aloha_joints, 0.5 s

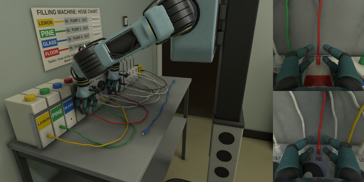R joints 61 30 -85 80 63 -74 -40, 519 -140 70, 8 0 -100, -4 100 0, 21, tips 18 -19 131, 19 18 131, -19 19 131, -19 -21 131. L joints 62 24 -84 70 68 -77 -43, 521 127 67, -1 0 -100, 0 100 0, 22, tips 18 19 131, 19 -19 131, -19 -19 131, -19 19 131. Torso joints 802. Base. Camera -61 815 501, 39 -85 -37, -92 -40 -5
[1.086, 0.426, -1.463, 1.228, 1.189, -1.344, -0.749, 0.19, 0.018, 0.019, 0.131, 0.019, -0.019, 0.131, -0.019, -0.019, 0.131, -0.019, 0.019, 0.131, 1.073, 0.529, -1.479, 1.388, 1.104, -1.283, -0.705, 0.19, 0.018, -0.019, 0.131, 0.019, 0.018, 0.131, -0.019, 0.019, 0.131, -0.019, -0.021, 0.131, 0.802, 0.000, 0.000, 0.000]

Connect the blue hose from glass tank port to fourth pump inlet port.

[1.055, 0.663, -1.435, 1.734, 1.171, -1.456, -0.250, 0.19, 0.018, 0.019, 0.131, 0.019, -0.018, 0.131, -0.019, -0.019, 0.131, -0.019, 0.019, 0.131, 1.039, 0.968, -1.434, 1.853, 1.171, -1.343, -0.389, 0.19, 0.018, -0.019, 0.131, 0.019, 0.019, 0.131, -0.019, 0.019, 0.131, -0.019, -0.018, 0.131, 0.801, 0.000, 0.000, 0.000]
